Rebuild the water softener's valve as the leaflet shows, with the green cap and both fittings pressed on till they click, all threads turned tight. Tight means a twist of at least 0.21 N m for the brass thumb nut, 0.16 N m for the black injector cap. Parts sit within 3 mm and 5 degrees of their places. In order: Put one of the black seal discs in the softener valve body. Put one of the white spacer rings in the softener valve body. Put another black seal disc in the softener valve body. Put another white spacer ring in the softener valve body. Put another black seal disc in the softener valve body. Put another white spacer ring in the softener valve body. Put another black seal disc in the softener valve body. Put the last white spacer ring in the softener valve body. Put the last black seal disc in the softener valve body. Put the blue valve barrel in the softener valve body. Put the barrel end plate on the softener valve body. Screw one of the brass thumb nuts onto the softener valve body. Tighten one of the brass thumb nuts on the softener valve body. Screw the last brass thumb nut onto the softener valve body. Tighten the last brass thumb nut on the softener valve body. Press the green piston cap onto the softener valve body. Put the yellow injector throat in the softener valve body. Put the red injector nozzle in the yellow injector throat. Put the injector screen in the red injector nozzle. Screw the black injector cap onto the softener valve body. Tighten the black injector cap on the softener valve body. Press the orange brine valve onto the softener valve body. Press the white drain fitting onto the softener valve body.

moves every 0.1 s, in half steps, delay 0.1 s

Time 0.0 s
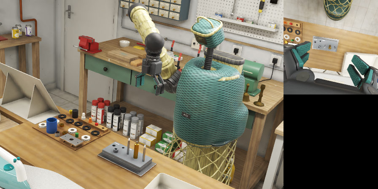C523 R525662652500600500574500433112e503597770

hold
R500496500
R500488500e500488500
R500476500e500476500
R503466500e500464500
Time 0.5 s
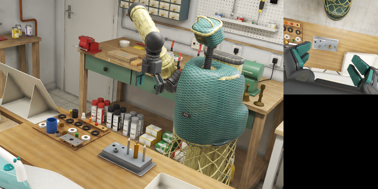C523 R525660652500600500574500433112e504596770

R502458501e500460500
R500450500e502456501
R500448500e503456500
R503454500e503458500
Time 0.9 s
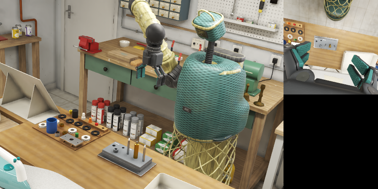C523 R525650652500600500574500433112e504588770

R503460500e500460500
R500460500e500460500
R500460500e500460500
R500460500e500460500
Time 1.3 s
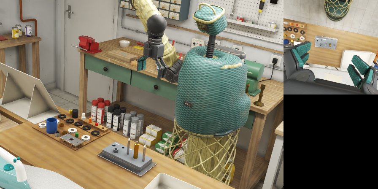C523 R525641652500600500574500433112e504579770

R500462500e500460500
R500460500e500460500
R500462500e498460499
R500458500e500458500
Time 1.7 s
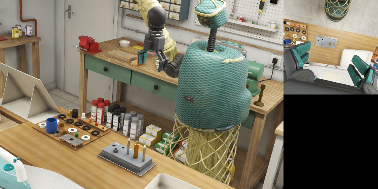C523 R525632652500600500574500433112e504570770

R501458498e500458500
R503458500e500458500
R502460501e500458500
R500458500e500458500
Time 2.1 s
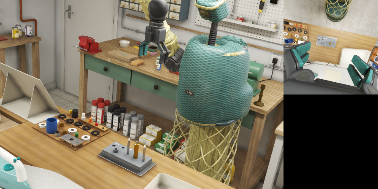C523 R525623652500600500574500433112e504561770

R500458500e500458500
R500464500e498460499
R500472500e496462499
R501484498e497476498
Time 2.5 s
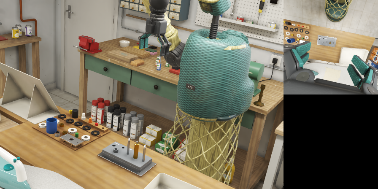C523 R525615652500600500574500433112e504552770

hold
hold
hold
hold
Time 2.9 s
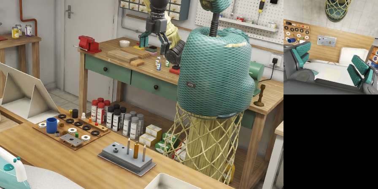C523 R525614652500600500574500433112e503549770

R502498501
hold
R497498500
R492498501500498500500
R484498501498496499500e478514503
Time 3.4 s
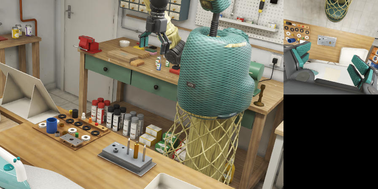C523 R525613652500600500574500433112e503549770

R477498500498494499500e465522503
R467500500498494499500e460526503
R459500501497494498500e455530506
R453498502497492498500e447536510
